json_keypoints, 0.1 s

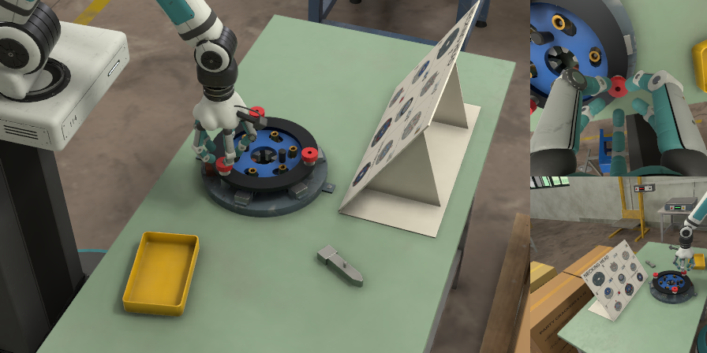R 434 55 921, 0 0 -100, -95 -32 0, 40, tips 0 -29 145, 26 -9 145, 16 23 145, -16 23 145, -26 -9 145. Base. Camera 963 -1196 2108, -24 69 -68, 95 31 -2
{"arm": {"points": [434.1, 55.9, 1040.9, 462.7, 65.2, 920.9, 405.7, 45.6, 921.0], "thumb": [0.0, -28.5, 145.3], "index": [26.4, -8.7, 145.1], "middle": [16.4, 22.7, 145.1], "ring": [-16.4, 22.6, 145.1], "little": [-26.2, -8.8, 145.1]}, "base": [0.0, 0.0, 0.000]}

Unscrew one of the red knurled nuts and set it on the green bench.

{"arm": {"points": [434.3, 56.0, 1041.2, 465.4, 66.2, 921.1, 402.7, 44.7, 921.3], "thumb": [0.0, -31.1, 147.0], "index": [29.0, -9.5, 146.9], "middle": [18.3, 25.4, 146.8], "ring": [-18.4, 25.4, 146.8], "little": [-28.9, -9.6, 146.8]}, "base": [-0.1, 0.1, 0.000]}
